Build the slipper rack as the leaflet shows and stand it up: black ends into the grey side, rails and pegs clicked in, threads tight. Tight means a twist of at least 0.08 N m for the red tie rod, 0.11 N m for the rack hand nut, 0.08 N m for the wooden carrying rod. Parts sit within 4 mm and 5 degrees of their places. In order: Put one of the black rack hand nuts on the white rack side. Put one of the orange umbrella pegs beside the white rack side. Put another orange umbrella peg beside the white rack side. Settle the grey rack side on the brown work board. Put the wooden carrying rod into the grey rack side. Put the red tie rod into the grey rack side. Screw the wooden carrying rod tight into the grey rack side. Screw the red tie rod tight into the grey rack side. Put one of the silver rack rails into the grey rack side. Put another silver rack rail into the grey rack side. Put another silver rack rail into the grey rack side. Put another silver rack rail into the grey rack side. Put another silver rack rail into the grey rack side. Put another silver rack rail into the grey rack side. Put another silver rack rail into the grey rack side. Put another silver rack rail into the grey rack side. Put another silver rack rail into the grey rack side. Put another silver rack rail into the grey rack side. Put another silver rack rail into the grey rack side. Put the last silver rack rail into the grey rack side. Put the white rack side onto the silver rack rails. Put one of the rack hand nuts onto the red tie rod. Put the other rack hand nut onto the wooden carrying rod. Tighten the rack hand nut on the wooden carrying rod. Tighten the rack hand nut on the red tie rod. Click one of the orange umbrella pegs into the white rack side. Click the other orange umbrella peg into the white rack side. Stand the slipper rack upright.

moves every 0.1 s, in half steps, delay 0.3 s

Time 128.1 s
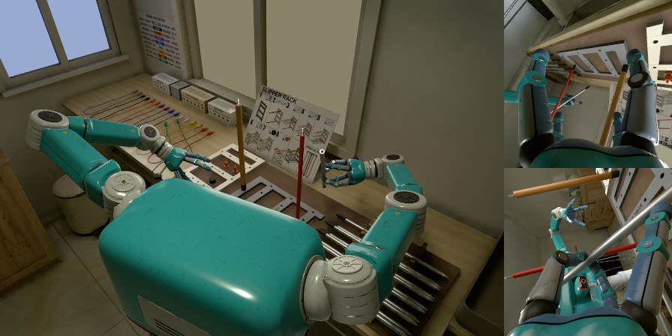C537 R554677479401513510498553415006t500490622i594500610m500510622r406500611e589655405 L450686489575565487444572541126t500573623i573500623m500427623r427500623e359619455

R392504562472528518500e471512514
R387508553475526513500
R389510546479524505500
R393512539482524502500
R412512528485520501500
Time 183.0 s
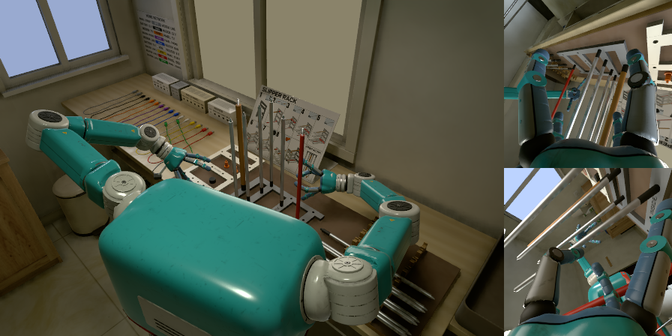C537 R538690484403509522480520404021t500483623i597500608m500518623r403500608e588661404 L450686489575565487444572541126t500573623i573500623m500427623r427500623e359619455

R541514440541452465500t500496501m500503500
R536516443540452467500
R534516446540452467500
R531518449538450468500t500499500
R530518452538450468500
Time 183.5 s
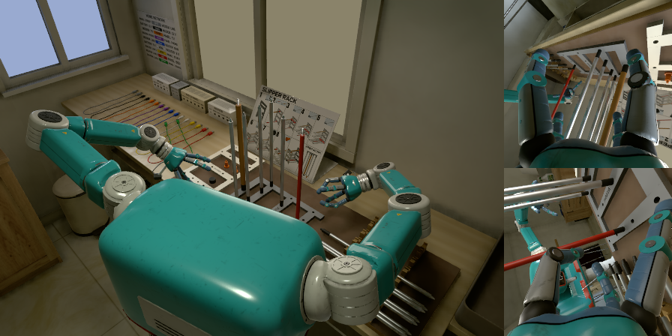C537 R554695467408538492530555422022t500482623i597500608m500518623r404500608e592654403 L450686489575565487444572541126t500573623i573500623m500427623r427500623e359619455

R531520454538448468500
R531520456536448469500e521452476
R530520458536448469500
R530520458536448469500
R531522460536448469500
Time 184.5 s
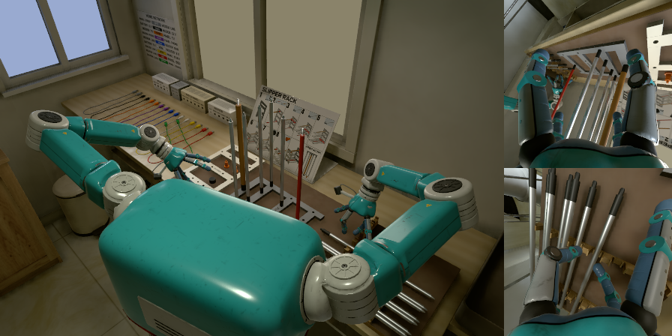C537 R574709441471593478589535529027t500479623i597500608m500521623r404500608e606632389 L450686489575565487444572541126t500573623i573500623m500427623r427500623e359620455

R514512480518472485500
R508506487511482490500e504490488
R504502492
hold
hold
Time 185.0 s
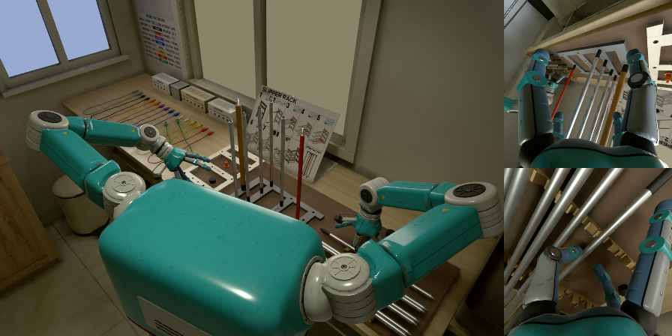C537 R581716433498600498573503568027t500479623i597500608m500521623r404500608e611628379 L450686489575565487444572541126t500573623i573500623m500427623r427500623e359620455

hold
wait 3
R500506500
R500516500
R499526498
R499532498
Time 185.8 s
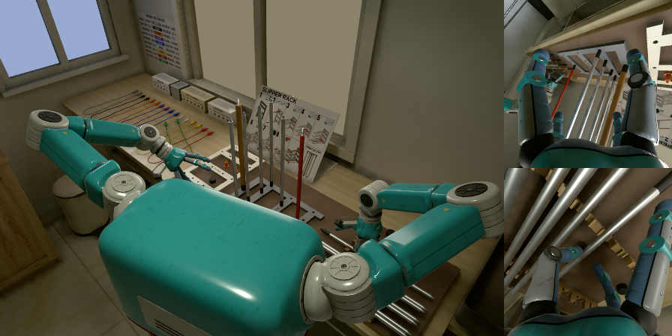C537 R582717433500600500571500570027t500479623i597500608m500521623r404500608e611627379 L450686489575565487444572541126t500573623i573500623m500427623r427500623e359619455

R499528498
R499520498t500505500m500495500
R500508500m500494500
Rt500505500
Rt500505500m500494500
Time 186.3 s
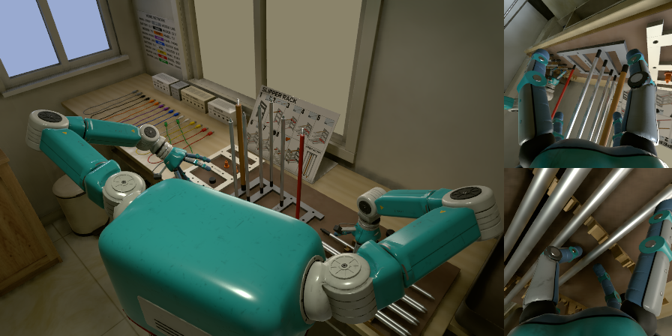C537 R582724433500600500571500570027t500479623i597500608m500521623r404500608e610631381 L450686489575565487444572541126t500573623i573500623m500427623r427500623e359619455

Rt500505500m500494500
Rt500505500m500494500
Rt500505500m500494500
Rt500506500m500495499
Rt500510494i498500502m500484490r502500502
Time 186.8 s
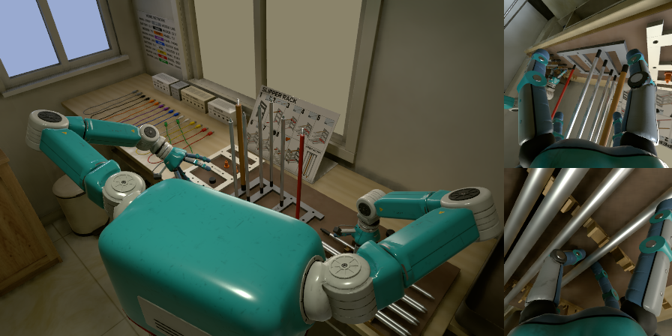C537 R582725433500600500571500570013t500487623i597500608m500513624r403500608e610632381 L450686489575565487444572541126t500573623i573500623m500427623r427500623e359619455

Rt500520486i496500504m500471477r504500504
R499498498t500526477i494500505m500463464r506500505
R499488498t500525479m500464466
R499476498t500526479m500464466
R500468500t500525480i495500505r505500505
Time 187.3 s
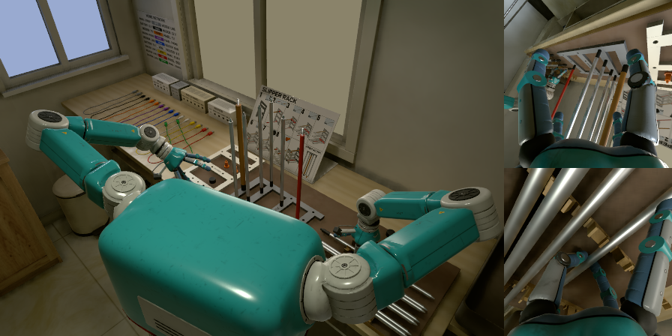C537 R582725433500600500572500570005t500491623i597500608m500509623r403500608e610632381 L450686489575565487444572541126t500573623i573500623m500427623r427500623e359619455

R500466500
R500468500
R500472500
hold
R499494498
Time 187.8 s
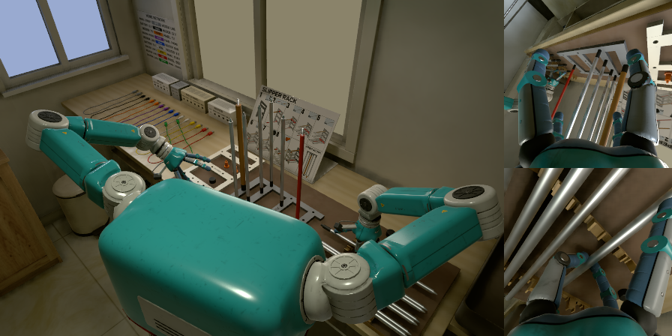C537 R582720433500600500571500570003t500492622i598500607m500509623r402500606e611629379 L450686489575565487444572541126t500573623i573500623m500427623r427500623e359619455

hold
hold
R492490507492512507500
R484482516484528516500
R479476524479540524500
R476470529474546530500
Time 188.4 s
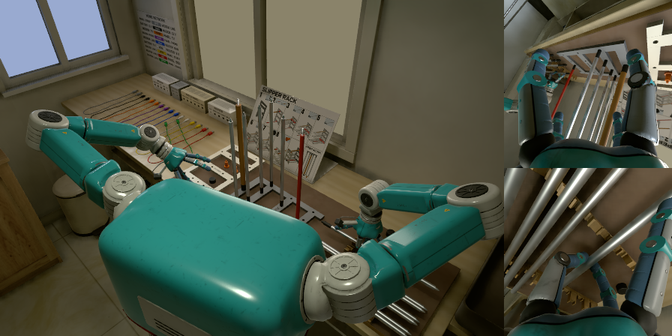C537 R582716433500600500571500570003t500492622i598500607m500509623r401500606e611627378 L450686489575565487444572541126t500573623i573500623m500427623r427500623e359619455

R473468532471550533500e484518533
R473468532469550534500
R475468532469550534500
R475468532469550534500
R476468534470548536500
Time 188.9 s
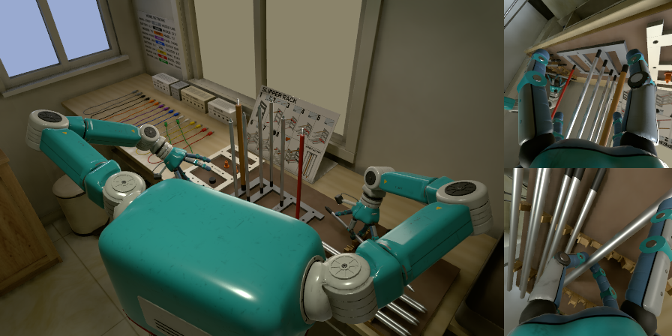C537 R575710440473595483588531536003t500492622i598500607m500509623r401500606e608631385 L450686489575565487444572541126t500573623i573500623m500427623r427500623e359619455

R476468534470546536500
R478470535470546536500
R479472537469546538500
R479472539469546538500
R477472539468544536500
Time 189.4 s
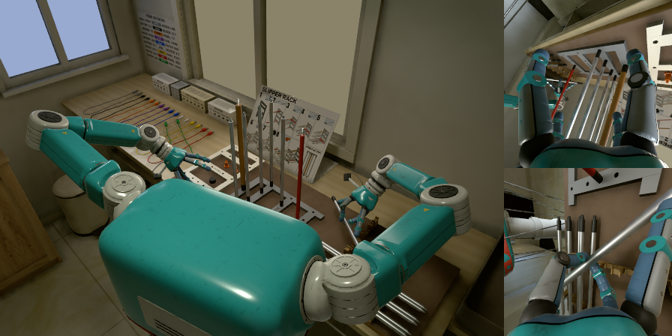C537 R568701449435573479576562482003t500492622i598500607m500508623r401500606e604640392 L450686489575565487444572541126t500573623i573500623m500427623r427500623e359619455

R476472542466542537500
R478472546467542539500e488530508
R477472550467542539500
R474472553465542539500
R469472557463542540500
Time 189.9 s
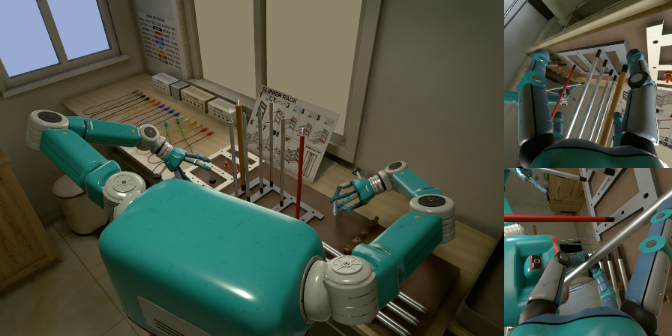C537 R561693461409541495534569436003t500492622i598500607m500508623r401500606e601650395 L450686489575565487444572541126t500573623i573500623m500427623r427500623e359619455

R462474564462542538500
R450474570462540536500
R439474574461540534500
R430474574461540528500e487500513
R426478568465536522500e483494518
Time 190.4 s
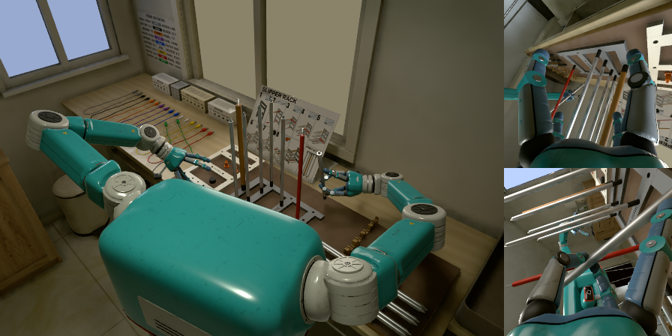C537 R553685478403508525481544412003t500492622i598500607m500508623r401500606e598657396 L450686489575565487444572541126t500573623i573500623m500427623r427500623e359619455

R437488551473528513500
R453498535482520508500
R475504519491512503500
R489508506496504501500
R496506499
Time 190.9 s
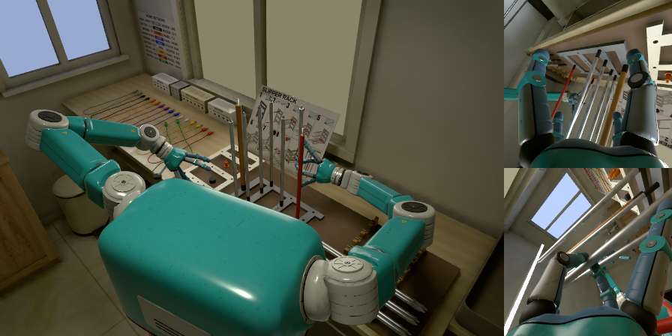C537 R535680497416499555445505416003t500492622i598500607m500508623r401500606e594658400 L450686489575565487444572541126t500573623i573500623m500427623r427500623e359619455

hold
R499498498
R499498498
hold
hold
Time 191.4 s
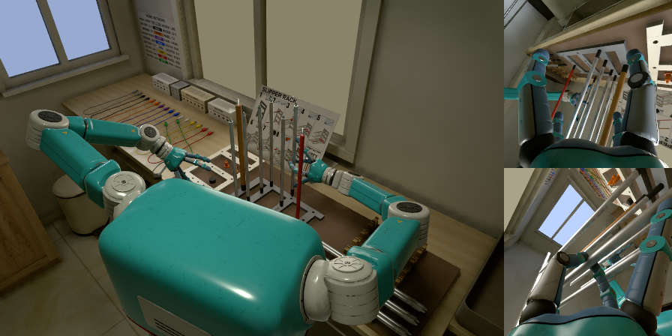C537 R532682500419500559441500419003t500492622i598500607m500508623r401500606e592660401 L450686489575565487444572541126t500573623i573500623m500427623r427500623e359619455

hold
R497504503
R494512506
R495512504t500524482m500464466
R500508500
R499508498
R499508496
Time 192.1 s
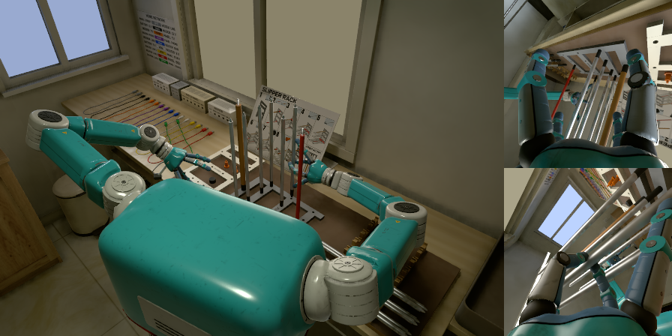C537 R531684500419500559441500419003t500492622i598500607m500508623r401500606e590661402 L450686489575565487444572541126t500573623i573500623m500427623r427500623e359619455

R499508498
R499508498
hold
hold
hold
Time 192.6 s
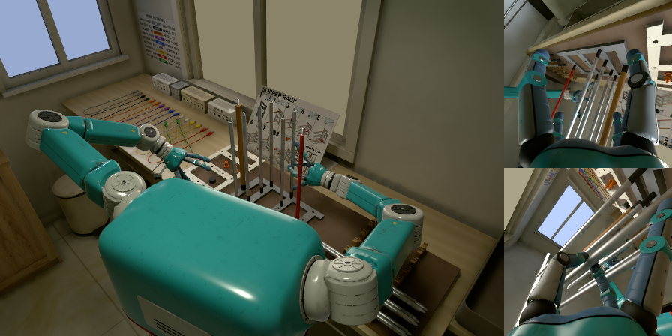C537 R532687501419500559441500419003t500492622i598500607m500508623r401500606e589663402 L450686489575565487444572541126t500573623i573500623m500427623r427500623e359619455

R499504498
R499510498
R499512498
R499516498
R500520500
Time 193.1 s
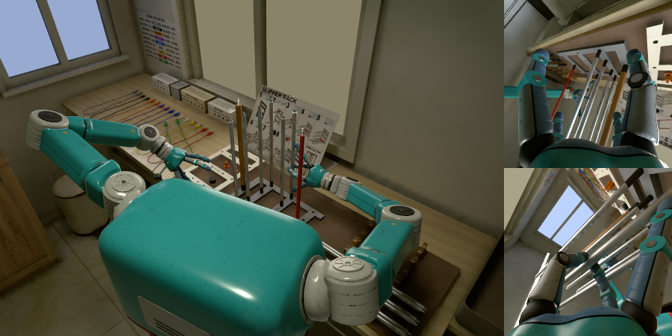C537 R532688501419500559441500419003t500492622i598500607m500508623r401500606e589664403 L450686489575565487444572541126t500573623i573500623m500427623r427500623e359619455

R500524500
Rt500525480i494500506
Rt500520486i497500503m500471477r503500503
R499516498t500507496i499500501m500489494r502500502
R499508498t500499500i501500500m500501500r500500501
R497502499t500498500m500502500
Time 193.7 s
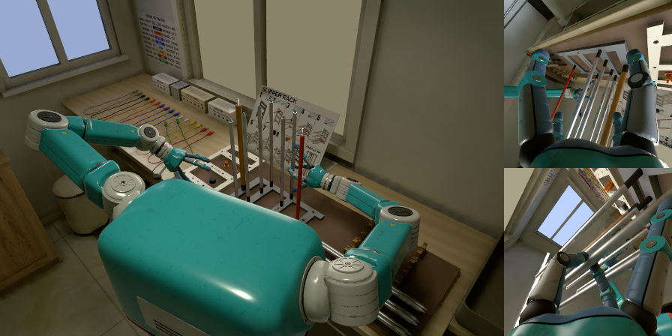C537 R532689501419500559441500419002t500492622i598500607m500508623r401500606e588665403 L450686489575565487444572541126t500573623i573500623m500427623r427500623e359619455

R501496496t500497499m500503499r501500501
R510494486502500499500t500497499i501500499m500504499r499500499
R523494475506498498500t500494500i499500501m500507500r502500502
R538498457512490492500t500495499i498500502r503500503
R545502440520480485500t500496500
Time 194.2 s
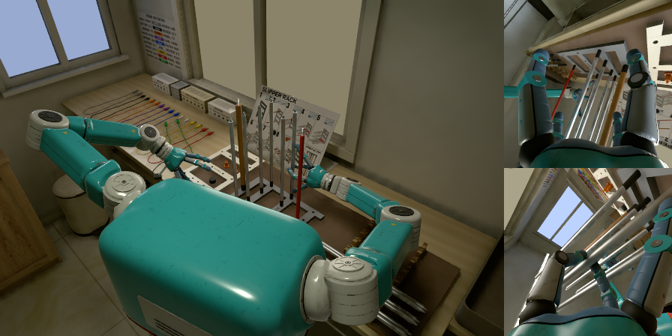C537 R532689501419500559441500419009t500488623i599500606m500511623r400500605e589665402 L450686489575565487444572541126t500573623i573500623m500427623r427500623e359619455

R544506426531470474500t500499500m500502500
R543508416540462467500e531478474
R541508414543458464500r501500501e525472481
R535508416542456462500
R530508420542454462500
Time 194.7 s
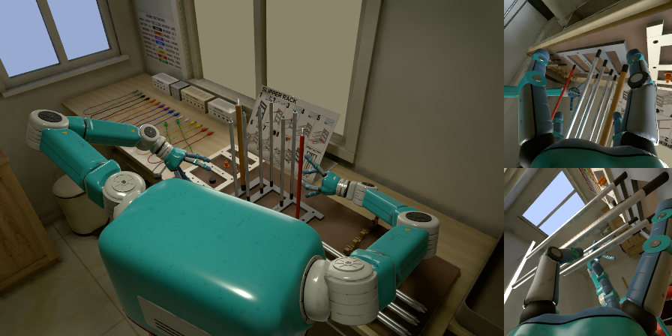C537 R542690487412502547454520413022t500482623i597500608m500517623r403500607e597663395 L450686489575565487444572541126t500573623i573500623m500427623r427500623e359619455

R525510424540454463500t500497500m500503500
R523510431538454462500
R520510436538454462500m500503500
R517510439536452462500
R518510441534452463500
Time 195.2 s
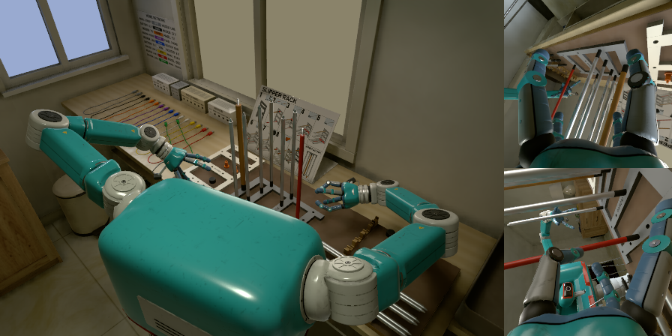C537 R551694464404523513503562421022t500482623i597500608m500518623r404500608e604655390 L450686489575565487444572541126t500573623i573500623m500427623r427500623e359619455

R517510445534454463500e510450492
R516512448534452463500e509448489
R515512452532452464500
R515512452532452464500
R516514454532454464500
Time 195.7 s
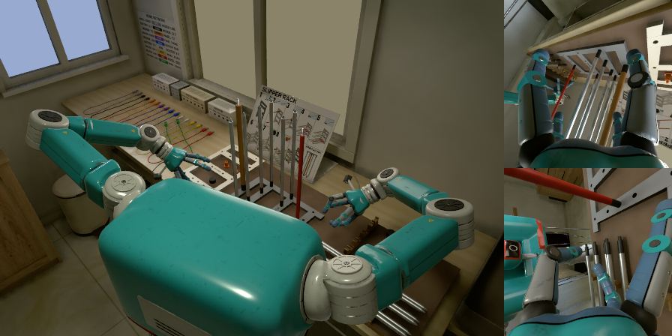C537 R557698447418556487556572459027t500480623i597500608m500520623r404500608e607644387 L450686489575565487444572541126t500573623i573500623m500427623r427500623e359619455

R515514457530454464500
R515516457530452464500
R515516457530452464500
R515518457530452464500
R514518459530452464500
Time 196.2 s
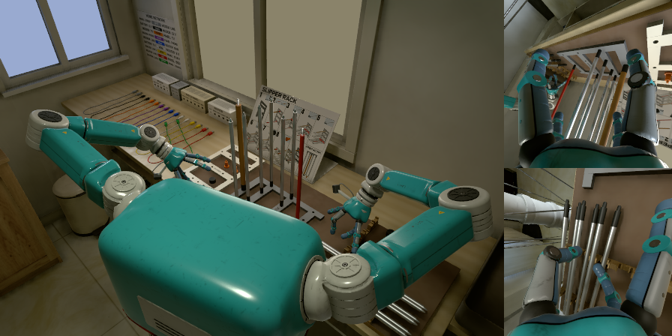C537 R562704434451585478585552512027t500479623i597500608m500521623r404500608e610632383 L450686489575565487444572541126t500573623i573500623m500427623r427500623e359619455

R513516464527458468500e501472485
R511514469524464473500
R507510478517474482500
R504504488509486490500
R502502493504494494500
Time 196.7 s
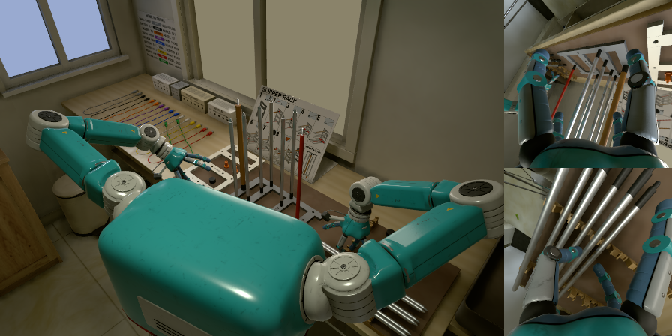C537 R567710423490599492580513559027t500479623i597500608m500521623r404500608e611624377 L450686489575565487444572541126t500573623i573500623m500427623r427500623e359619455

R501500497501498497500
hold
hold
hold
hold
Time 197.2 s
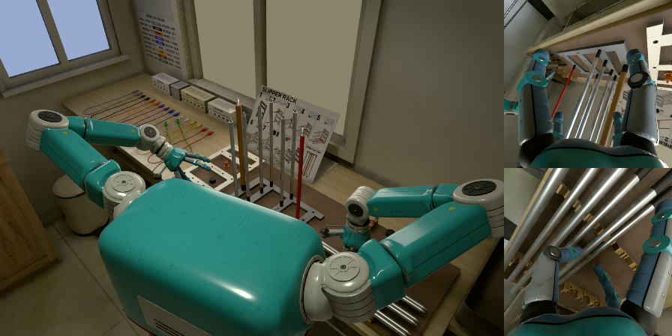C537 R569712420500600500571500570027t500479623i597500608m500521623r404500608e611623375 L450686489575565487444572541126t500573623i573500623m500427623r427500623e359619455

hold
R499506498
R499516496
R501528496
R501534497
R499528498
R497518499t500503500m500496500
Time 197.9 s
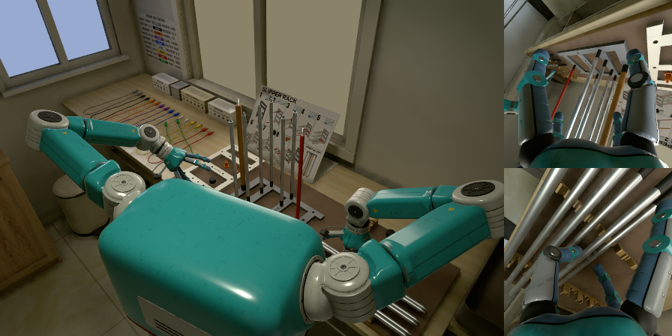C537 R569714420500600500571500570027t500479623i597500608m500521623r404500608e611624376 L450686489575565487444572541126t500573623i573500623m500427623r427500623e359619455

R499508498t500504500m500495500
R499502498t500504500
Rt500504500m500495500
Rt500504500i499500501m500495500
Rt500504500m500495500
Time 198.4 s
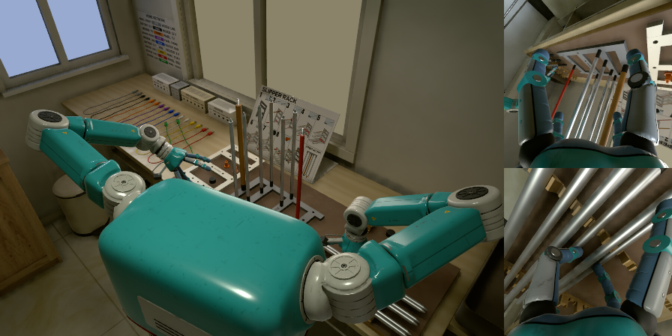C537 R569721420500600500571500570023t500482623i597500607m500518623r403500608e611628378 L450686489575565487444572541126t500573623i573500623m500427623r427500623e359619455

Rt500504500m500495500
Rt500504500m500495500
Rt500504501
Rt500503500m500500499
Rt500509494i497500503m500484490r503500502
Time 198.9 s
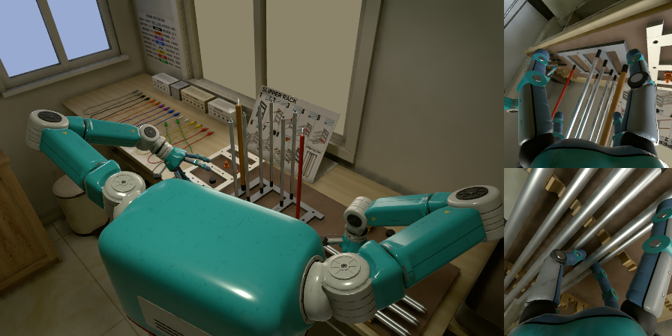C537 R569721420500600500571500570011t500487623i597500607m500512623r403500608e611628378 L450686489575565487444572541126t500573623i573500623m500427623r427500623e359619455

Rt500519486i495500504m500470477r505500504
R499498498t500525479m500463466
R499488498m500464467
R499478498t500524481m500464468
R500468500
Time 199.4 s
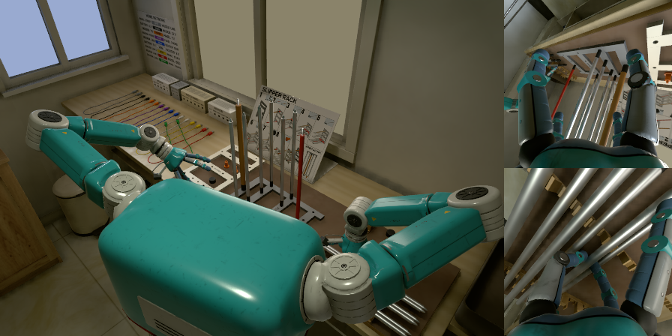C537 R569721420500600500571500570006t500491622i597500607m500510623r403500608e612628378 L450686489575565487444572541126t500573623i573500623m500427623r427500623e359619455

R500464500
R500468500i494500505e499476492
R500474500
R499484498
hold
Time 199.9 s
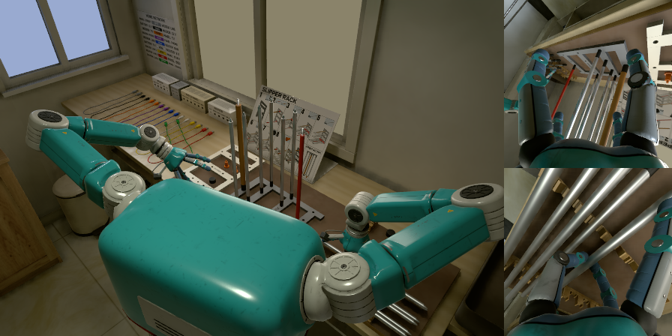C537 R569715420500600500571500570004t500491622i598500607m500509623r403500607e612625376 L450686489575565487444572541126t500573623i573500623m500427623r427500623e359619455

hold
hold
R491490510497514510500
R479482520492532520500
R470476529491546529500
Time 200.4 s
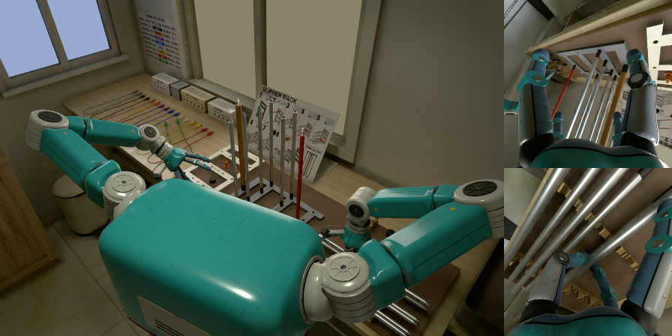C537 R569712420500600500571500570004t500491622i598500607m500509623r403500607e611622375 L450686489575565487444572541126t500573623i573500623m500427623r427500623e359619455

R465472533488554534500
R462474536490556537500
R460478539490558539500e503516501
R459482539489560542500
R456484538491558541500
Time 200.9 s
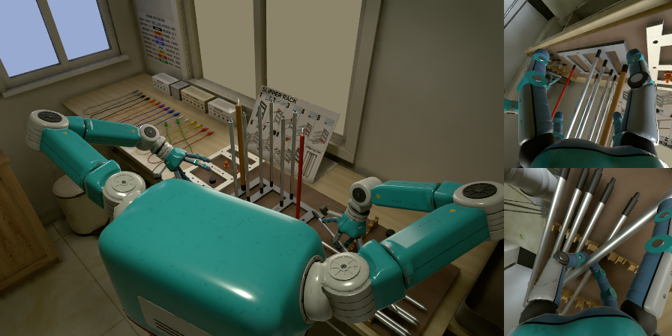C537 R561707427476597496589524538004t500491622i598500607m500509623r403500607e612624376 L450686489575565487444572541126t500573623i573500623m500427623r427500623e359619455

R453488537490558539500
R451490536493560541500
R447494531493558541500
R443498526493556541500
R439500519495554540500
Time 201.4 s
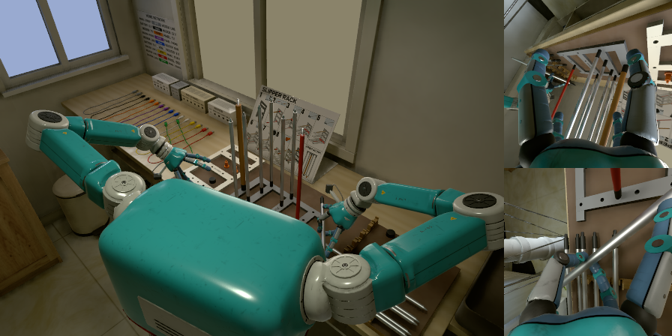C537 R548703438442581511579559484004t500491622i598500607m500509623r403500607e613631375 L450686489575565487444572541126t500573623i573500623m500427623r427500623e359619455

R432502512497554541500
R425502502498554543500
R420498494495552546500e479510543
R421490491491552549500e477530544
R427482491490550552500e480556534
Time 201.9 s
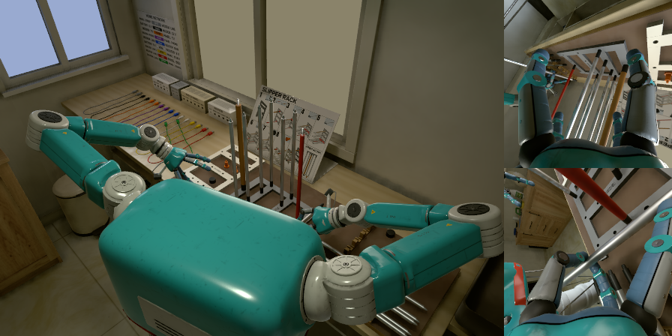C537 R531703445429556543532580449004t500491622i598500607m500509623r403500607e613638376 L450686489575565487444572541126t500573623i573500623m500427623r427500623e359619455

R439466502487550555500
R453452518485548556500
R470448536488548557500
R484448552488548559500
R494452568491546560500
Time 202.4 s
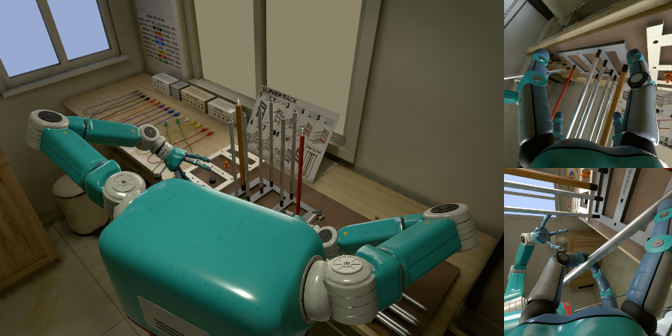C537 R512698445436529572465572440004t500491622i598500607m500509623r403500607e607648386 L450686489575565487444572541126t500573623i573500623m500427623r427500623e359619455

R497456579493542560500e455566524
R500462587495540559500e448562528
R501468584496536556500
R500480570498530545500
R502492548500520530500
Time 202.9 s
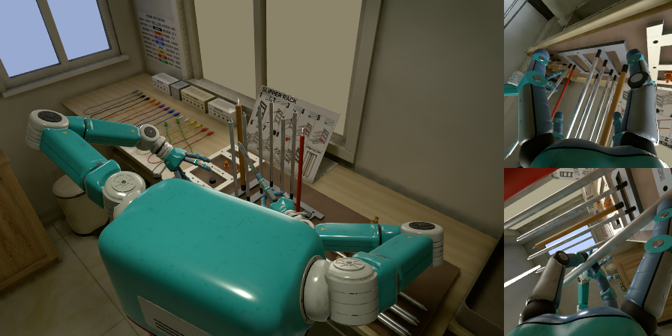C537 R509685463462508592413530461004t500491622i598500607m500509623r403500607e598667392 L450686489575565487444572541126t500573623i573500623m500427623r427500623e359619455

R500502525501510516500
R499508509502504506500
R498506501
R499502498500500500500
hold
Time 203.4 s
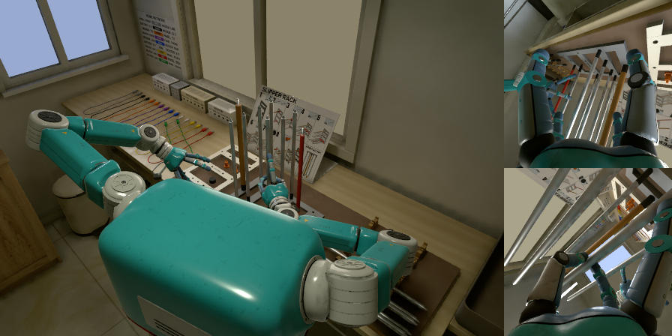C537 R510682478479500598402500479004t500491622i598500607m500509623r403500607e586680396 L450686489575565487444572541126t500573623i573500623m500427623r427500623e359619455

R499498498
hold
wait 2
R498506505
R497512510
R498510507
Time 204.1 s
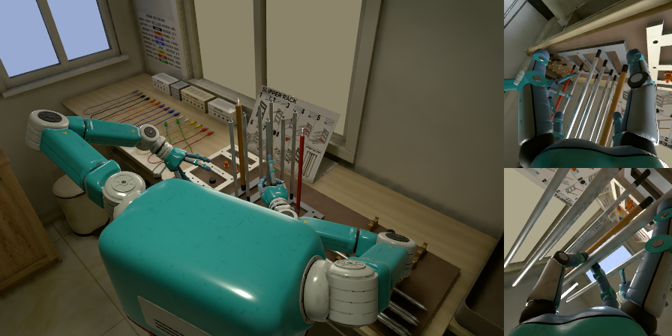C537 R510683478480500598402500480004t500491622i598500607m500509623r403500607e586681395 L450686489575565487444572541126t500573623i573500623m500427623r427500623e359619455

R498506501
R497506499
R497508499
R499510498
R499508498
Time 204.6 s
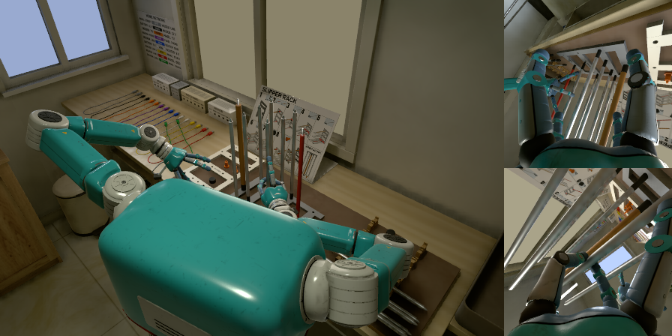C537 R509686479480500598402500480004t500491622i598500607m500509623r403500607e585682395 L450686489575565487444572541126t500573623i573500623m500427623r427500623e359619455

R499504498
hold
hold
hold
R499502498
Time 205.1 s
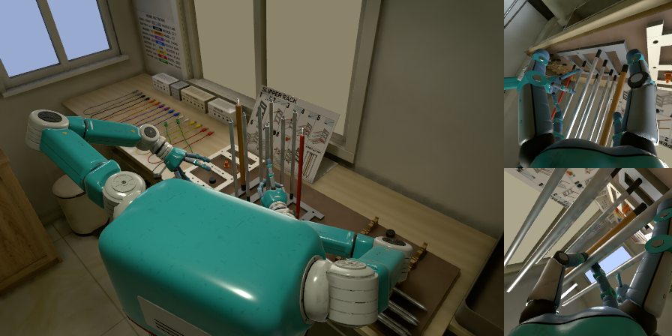C537 R509689479480500598402500480004t500491622i598500607m500509623r403500607e584684395 L450686489575565487444572541126t500573623i573500623m500427623r427500623e359619455

R499510498
R499512498
R500516500
R501520502e497504499
R501524502
